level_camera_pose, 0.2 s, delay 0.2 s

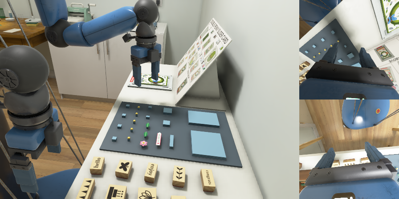R -215 357 304, -8 100 0, 6 0 100, 94. L 1 315 665, 4 100 0, 77 -3 63, 67. Base. Camera 1226, 2 52 86, 100 -4 0
R446589326492600500506500600094 L500579416504600500577497563067 B500500500

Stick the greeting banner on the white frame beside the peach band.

L505580397503600499554499584067
